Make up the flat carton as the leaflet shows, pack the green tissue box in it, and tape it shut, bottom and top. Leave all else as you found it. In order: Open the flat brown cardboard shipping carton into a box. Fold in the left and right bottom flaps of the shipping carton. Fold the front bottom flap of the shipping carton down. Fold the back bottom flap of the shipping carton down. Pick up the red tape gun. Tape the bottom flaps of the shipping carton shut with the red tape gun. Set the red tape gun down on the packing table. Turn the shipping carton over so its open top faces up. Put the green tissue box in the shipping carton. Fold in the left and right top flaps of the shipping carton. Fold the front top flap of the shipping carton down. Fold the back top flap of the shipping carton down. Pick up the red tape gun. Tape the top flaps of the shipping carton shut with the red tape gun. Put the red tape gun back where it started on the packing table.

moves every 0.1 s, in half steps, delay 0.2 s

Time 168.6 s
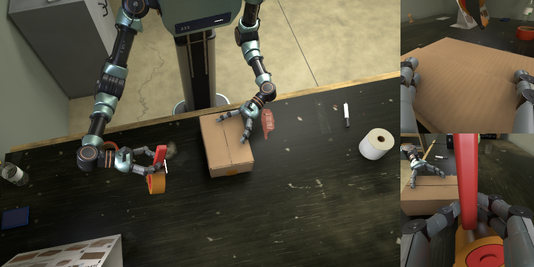C561 R456759360595529509512489401016t500485645i512517647m488517647e409747433 L523801412428523434434507575126t500576646i512426647m488426646e546778527

R591464496491490471500
R597470499492492475500 Lm500502501
R598474503496494482500
R606480508501496488500 Lt500497501
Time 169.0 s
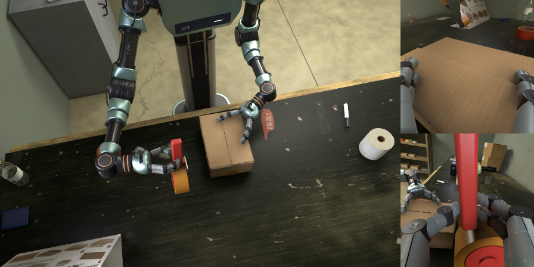C561 R474752358599508515516479404016t500484645i512517647m488517647e422746429 L523801412428523434434507575126t500575645i512426647m488426646e546778527

R608486510504500496500
R614490510506500501500
R614488510508500501500
R612488510508500501500
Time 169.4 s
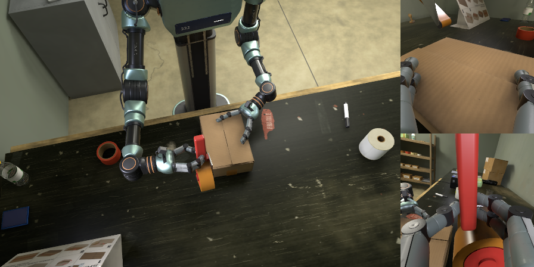C561 R497748359599500517517479404016t500484645i512517647m488516647e435748429 L523801412428523434434507575126t500576645i512426647m488426646e546778527

R612490510508502503500
R586492508
R544494506502500500500
Lm500501501
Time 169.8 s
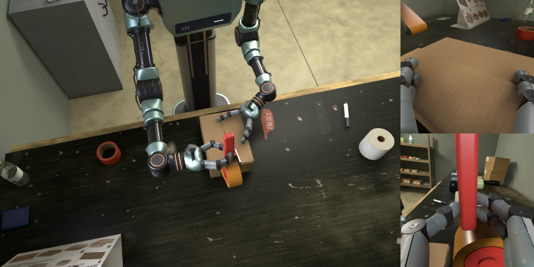C561 R520747361599501517517486403016t500484645i512517647m488516647e448747429 L523801412428522434434507575126t500576645i512426647m488426646e546778527

Lt500496501
hold
Lm500501501
R500504502
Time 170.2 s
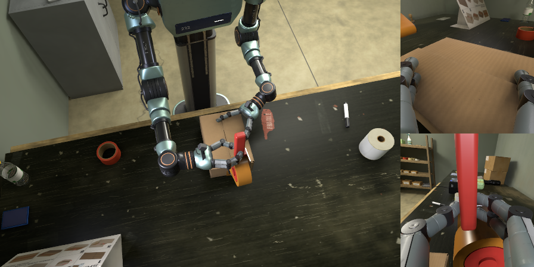C561 R523747361599500517517486402016t500484645i512517647m488516647e449747429 L523801412428522434434507575126t500575645i512426647m488426647e546778528

R498534504498504502500 Lt500498501
R495564506498508504500
R495578508500508504500t500525488i500475488
R497568508502504502500
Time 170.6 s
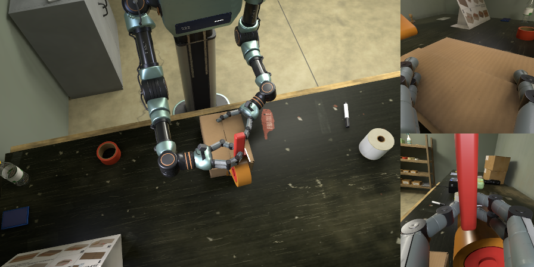C561 R523752361599502515516486402016t500484645i512517647m488516647e448749431 L523801412428522434434507574126t500574645i512426647m488426647e546778528

R497540516506500503500
R496512524512500503500 Lt500498501m500501500
R496498520522500504500 Lt500498501
R499496510532500505500
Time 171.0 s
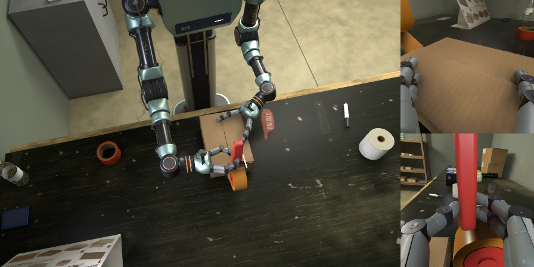C561 R522764363599503513513490401016t500484645i512516647m488516647e447753434 L523801412428522434434507575126t500575645i512426647m488426647e546778528

R502496502538500505500t500526487i500478489 Lm500501500
R502498502541500508500
R500498504543498508500i500479490m500473487 Lt500498501
R499498506542498506500
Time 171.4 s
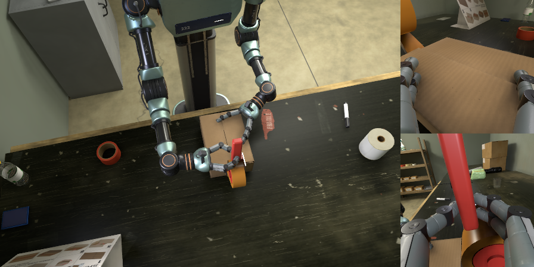C561 R522764364599504513513512402016t500484645i512515646m488519647e447754434 L523801412428522434434507575126t500575645i512426647m488426647e546778528

R499498506530500505500i500480491m500469486
R501496508i500481492m500470488
R501490508
R499482508
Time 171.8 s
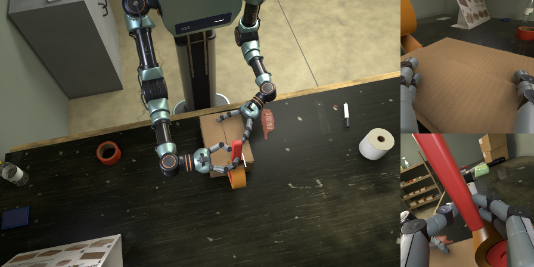C561 R522764364599505514512532406018t500484645i512514646m488523647e447753434 L523801412428522434434507575126t500575645i512426647m488427647e546778528

R499476508 Lm500500499
R499474508 Lt500497502
R501474508
R501478506 Lm500499500
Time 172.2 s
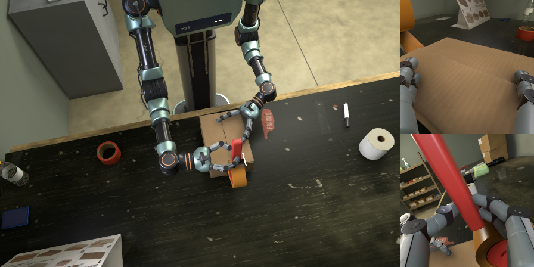C561 R522760364599505514512531406018t500484645i512514646m488523648e447754434 L523801412428522434434507575126t500575645i512426647m488427646e546778528

R499484506
R499488506506498501500 Lt500497501
R499492508492498497500 Lm500500501
R499494508480498496500t500525488m500468487 Lt500498500
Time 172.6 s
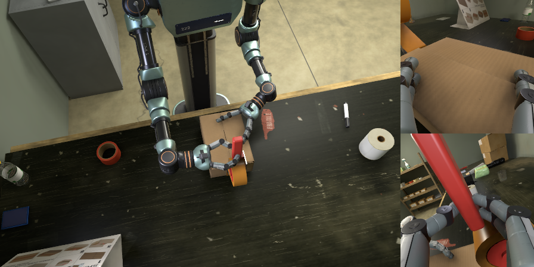C561 R522757364599505514512531406018t500484645i512514646m488523648e447754434 L523801412428522435434507575126t500575646i512426647m488426646e546778527

R499496506472500495500m500466485
R502496504470500493500 Lt500499500
R502494502472500493500
R500490500474500496500t500526487m500471486
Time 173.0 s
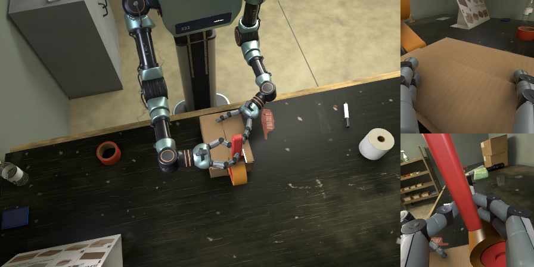C561 R521756365599504513513514402017t500483645i512514646m488519647e447754435 L523801412428522434434507575126t500574646i512426647m488426647e546778528

R500490500
R500494500
hold
Lt500499500
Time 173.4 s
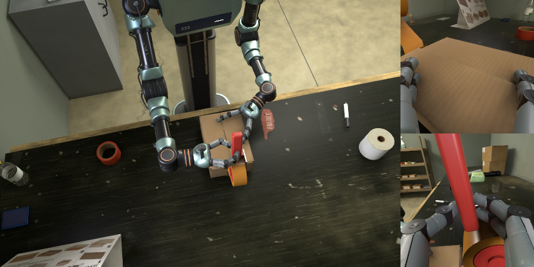C561 R522755365599504513513500401016t500483645i512514646m488518647e447754435 L523801412428522434434507575126t500575646i512426647m488426647e546778528

R499494506498500500500 Lt500500499
R497486528492500499500 Lt500500499m500500499
R493480552486500499500 Lt500500501
R491486557486500499500 Lt500500501
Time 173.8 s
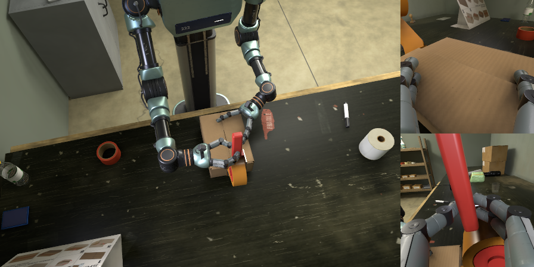C561 R522755365599504513513499401016t500483645i512514646m488518647e446756437 L523801412428522434434507575126t500575645i512426647m488426647e546778528

R492496545488500497500 Lt500499501
R495504536488498497500
R495508530490498497500 Lt500499500
R495508530492498497500
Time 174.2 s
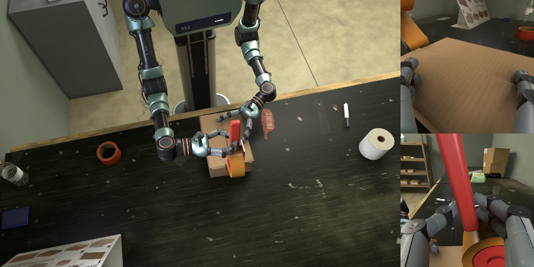C561 R520753375599504512513490401016t500483645i512514646m488518647e444764445 L523801412428522434434507575126t500575646i512426647m488426646e546778527

R495508530492500499500 Lm500499500
R495506536494500499500
R494502544496500498500 Lt500498501
R492500549496498498500
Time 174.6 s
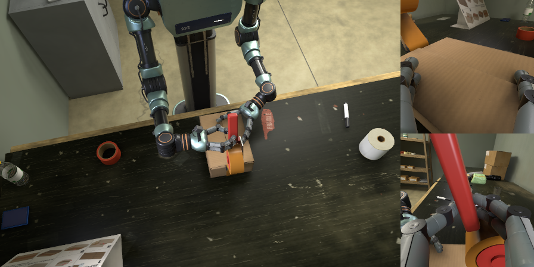C561 R519755381599504512513483402017t500483645i512514646m488519647e443768451 L523801412428522434434507575126t500575645i512426647m488426646e546778527

R491500551496498500500
R491502553498500500500 Lt500498501m500499500
R491506557498500500500
R491510559498498500500
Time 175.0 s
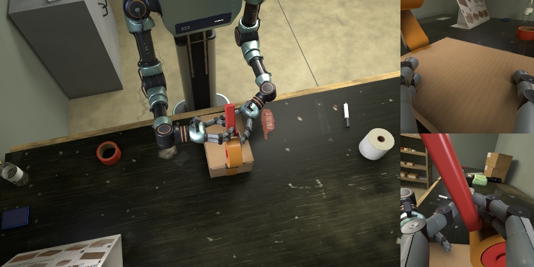C561 R517755391599504512513478403017t500483645i512514646m488520647e441772460 L523802412428523434434507575126t500575646i512426647m488426646e546778527

R491510557496498500500 L504506502502502498500
R490512561494500499500 L508500501510508505500
R488516563490500499500 L514494499515516509500m500501500
R488516565488498499500t500527487i500482492m500469486 L518496502513524509500t500501500
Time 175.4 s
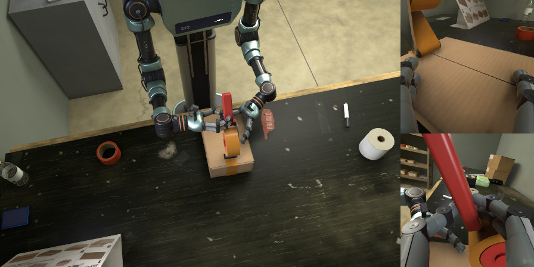C561 R516756403599503512512473405017t500483645i512514646m488520647e439776472 L523801412427523436435506576126t500574646i512426647m488425646e548779526

R488516565488498499500 L522500504508532505500
R488516565488500499500 L524504506504536502500t500501499m500499500
R488518565488500499500 L524506506504538500500t500501499
R488516565488498499500 L521506508502536500500m500498500
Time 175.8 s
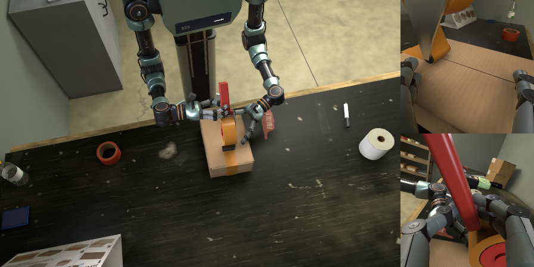C561 R513759417599503512512462408017t500483646i512514646m488520647e437779486 L526800413416523451450499587126t500575646i512426647m488427647e558779517

R488516565488498499500 L521508508500536498500m500497500
R486514565488500497500 L520514506492532497500m500498499
R486514565488500497500 L518520504488526495500m500498499
R488514561488498499500 L510516503492516497500
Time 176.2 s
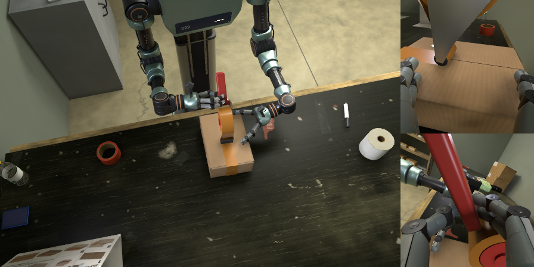C561 R511762430599503511511452413017t500483646i512514646m488520647e435779500 L531801415406523473473501596126t500575645i512426647m488426648e565776505

R491516553488498499500
R492518549490500497500
R492518547490500497500 Lm500499499
R492518547490498499500
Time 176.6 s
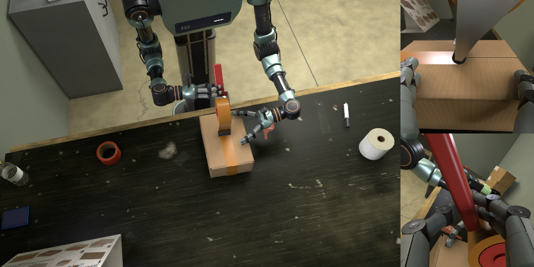C561 R509765442599502511510442419017t500483646i512514646m488520647e433776514 L532802415404522480481507598126t500575645i512426647m488425647e566776502

R492518549488498499500 Lt500501500
R492518549488500497500t500527486i500483493
R492518547490500497500
R492518549490500499500
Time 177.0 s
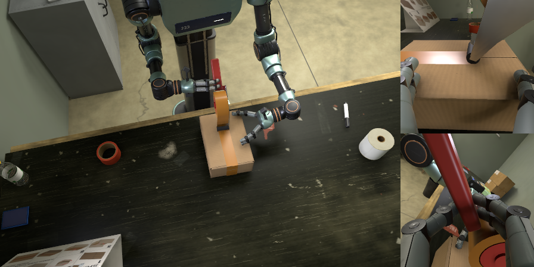C561 R507769453599502511510434425017t500483646i512514646m488520647e432772525 L532802415404522480481507598126t500575646i512426647m488426646e566776502

R492516549490500499500
R494514548492500499500
R494512546494500497500 Lt500502499
R492510543496498498500 Lm500500501
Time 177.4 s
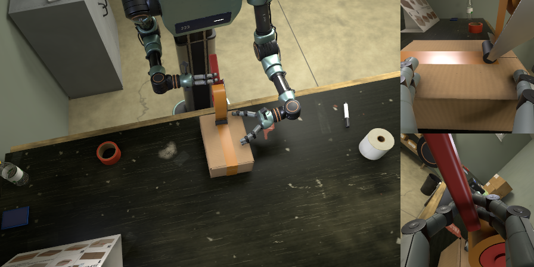C561 R505772463599501511508427432017t500483646i512514646m488520647e432766536 L532802415404522481482507598126t500574646i512426647m488425646e566776502

R492508543498498500500
R492508543498500500500
R494508540496500500500
R495508528484500497500
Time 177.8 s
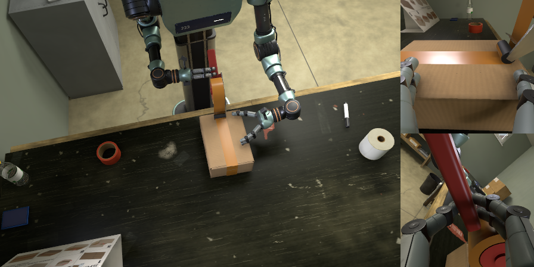C561 R504774473599501511508424436017t500483646i512514646m488520647e432760544 L532802415404522480481507598126t500575646i512426647m488425647e566776502

R499506514472500495500
R499508508466500495500 Lt500503499m500501500
R499508506465500493500 Lm500501499
R497512510463498493500
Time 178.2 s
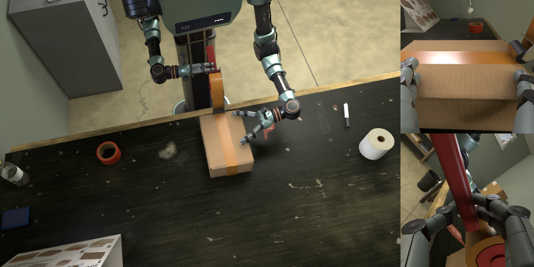C561 R503776478599500510506415448016t500483646i512514646m488518647e432756548 L532802415404522480481507598126t500574646i512426647m488425647e566776502

R497518514461500492500t500528486i500482492m500474487
R496520518461500492500
R498522520460500494500m500477489 Lt500502499
R498526522464500495500
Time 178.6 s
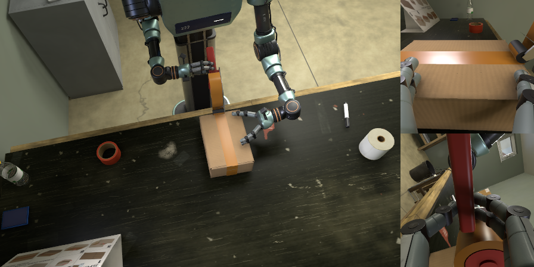C561 R503780480599498511501404472016t500482646i512515646m488515646e431756548 L532802415404522480481507598126t500575646i512426647m488426646e566776502

R496530524470500495500
R496534524472500495500
R496536524472500495500 Lm500500501
R498538522476500496500
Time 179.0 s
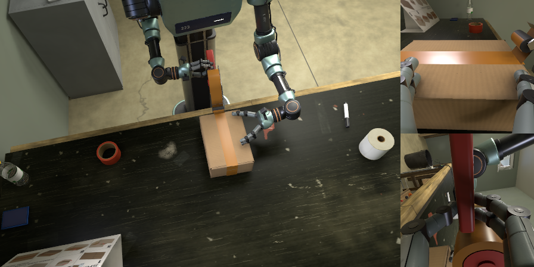C561 R502786485599497511498400495016t500482646i512515646m488515646e430754549 L532802415404522480481507598126t500575646i512426647m488426646e566775502

R498536518478500496500
R499522510 Lt500502498
hold
hold
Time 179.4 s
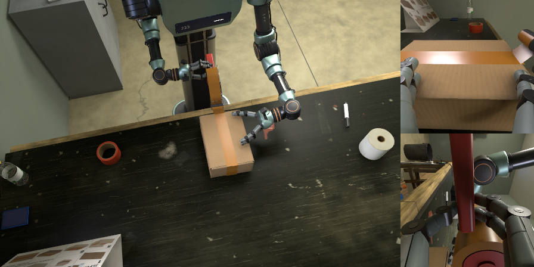C561 R501794490599496512495401511016t500482646i512515646m488515646e430755549 L532802415404522480481507598126t500575646i512426647m488426647e566776502

hold
Lm500501500
R500498500496500500500 Lt500502500
R500510502496498502500
R499530506499494506500
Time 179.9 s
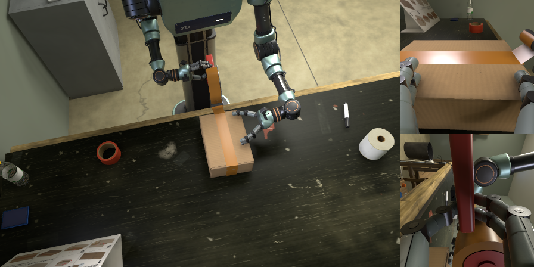C561 R501794490599496512495401511016t500482646i512515646m488515646e429755549 L532802415404522480481507598126t500575645i512426647m488426647e566776502

R499546506499494508500
R500548504
R502536496498498502500
R503516490
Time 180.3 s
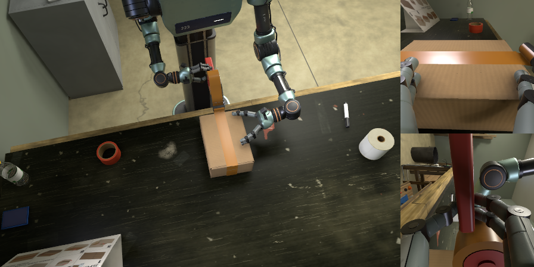C561 R501803491599500515499401511016t500482646i512515646m488515646e429758546 L532802415404522480481507598126t500575645i512426647m488426646e566776502

R504502482
R504498478
R504498476
R504498478 Lm500502501
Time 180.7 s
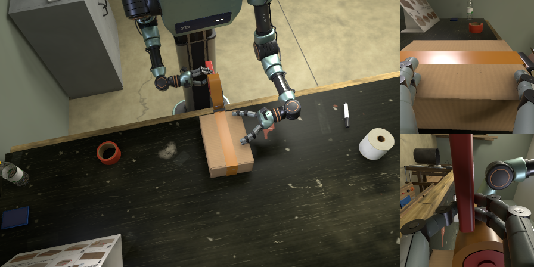C561 R501805489599501516499401511016t500482646i512515646m488515646e429760543 L532802415404522480481507598126t500574646i512426647m488425646e566775501

R504502482t500529485m500478490 Lt500506498m500504502
R503508484
R503514486 Lt500508497m500506503
R503518486 Lm500507503
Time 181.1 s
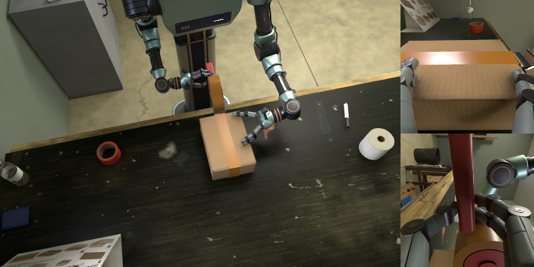C561 R502806487599501516499401511016t500482646i512515646m488515646e429762541 L532802415405522480481507598126t500572647i512426647m488422645e566775501

R505520486 Lt500508496m500508503
R505520484 Lt500508496m500509503
R503516486 Lt500508496
R503510488 Lm500508503
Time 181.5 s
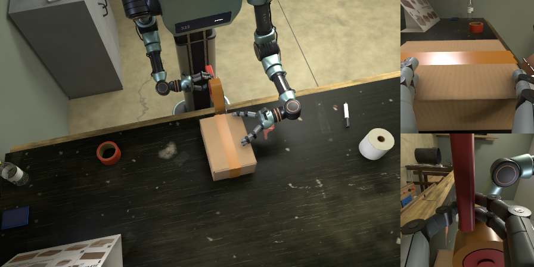C561 R502811486599501516499401511016t500482646i512515646m488515646e430764538 L532802415405522480481507598126t500574646i512426647m488424646e566775501

R502506498 Lt500507497
R499502510 Lm500508503
R496494524
R493486537
